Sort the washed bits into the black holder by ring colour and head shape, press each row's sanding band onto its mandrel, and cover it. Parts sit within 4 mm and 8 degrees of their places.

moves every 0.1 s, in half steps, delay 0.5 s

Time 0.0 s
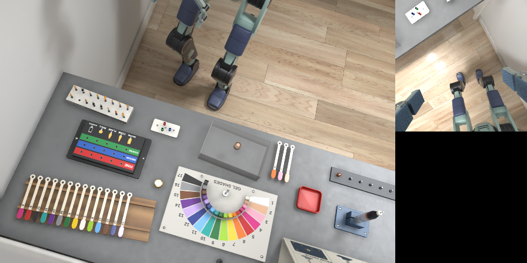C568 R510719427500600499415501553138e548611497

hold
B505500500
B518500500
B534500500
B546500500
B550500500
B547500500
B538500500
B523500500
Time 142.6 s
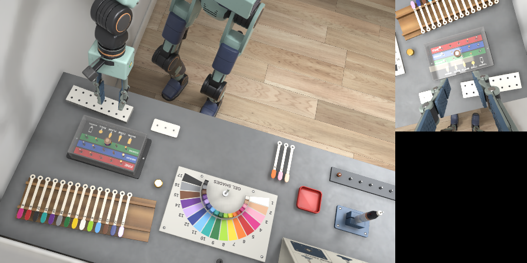C568 R468736363493597475404500527046e515626445

hold
hold
hold
hold
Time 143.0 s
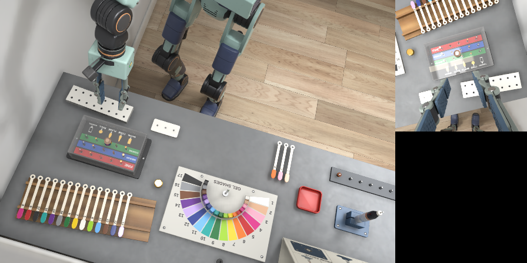C568 R468736363493597475404500527046e515626445

done
